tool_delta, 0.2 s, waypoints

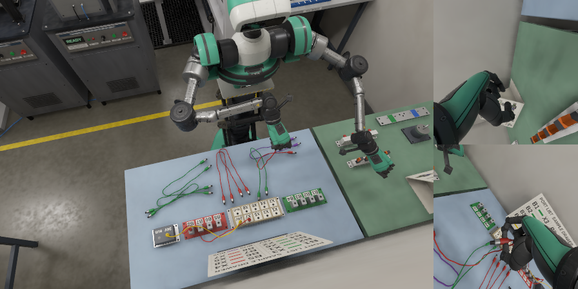R 231 882 459, -7 100 -6, 56 -1 -83, 1, tips 15 34 106, 27 55 107, 6 45 62, -10 43 56, -22 42 51. L 752 1037 420, 73 67 12, -16 0 99, 14, tips 17 -26 106, 18 -67 107, 6 -43 74, -10 -40 66, -21 -39 60. Base. Camera 2021, -3 88 47, 100 3 0

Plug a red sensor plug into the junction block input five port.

R481495440498484485499t505512493i494490494m500500500r500500500l501499501 L500500500500500500501t500500500i500499500m500500501r500500500l500500500 B500500500
